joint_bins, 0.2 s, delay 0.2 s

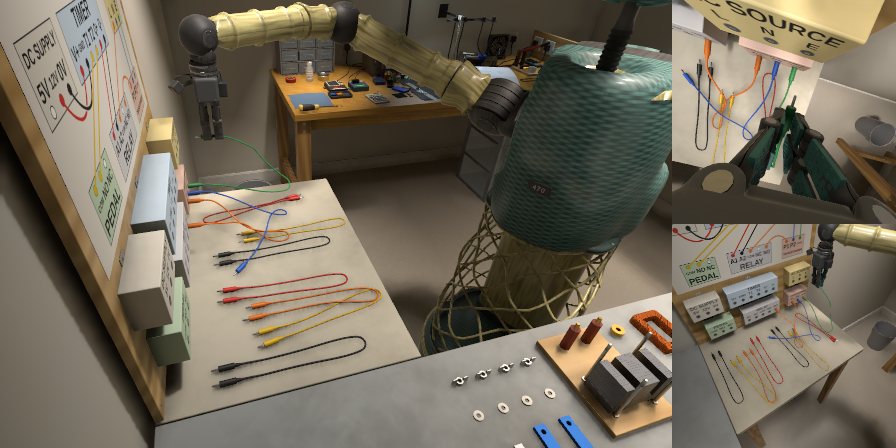R joints 140 65 41 80 -72 -91 34, 735 -661 236, 3 -1 -100, -45 -89 0, 10. Torso joints 573. Base. Camera 1171 255 676, -56 -57 -61, -73 69 3

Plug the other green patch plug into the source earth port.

127 128 128 127 128 128 127 1 128 128 128 128
